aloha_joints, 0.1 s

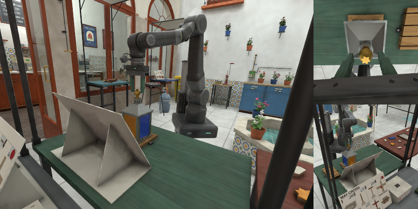R joints 54 22 80 0 78 162, 278 -406 1070, 0 0 -100, -58 -82 -1, 50. Torso joints 422. Camera 997 -379 1192, -96 10 -26, 9 99 4
[0.938, 0.383, 1.404, 0.004, 1.356, 2.820, 0.46, 0.422]

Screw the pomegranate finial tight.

[0.937, 0.347, 1.366, 0.004, 1.430, 2.822, 0.46, 0.422]
